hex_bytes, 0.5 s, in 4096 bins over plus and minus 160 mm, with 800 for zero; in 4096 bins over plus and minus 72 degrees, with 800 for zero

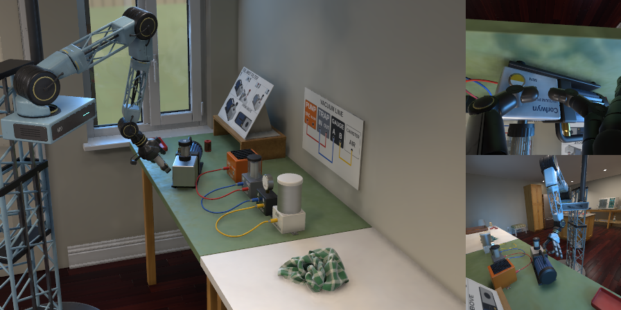R -297 1143 2832, 57 79 24, -35 -3 94, 15, tips 0 -20 157, 30 124 157, 0 18 160, -30 125 157. Base. Camera 1218, 0 36 93, 100 0 0

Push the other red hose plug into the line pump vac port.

6E07578DD7EB8087E4E748008008008008008008008008008008008007FD800801
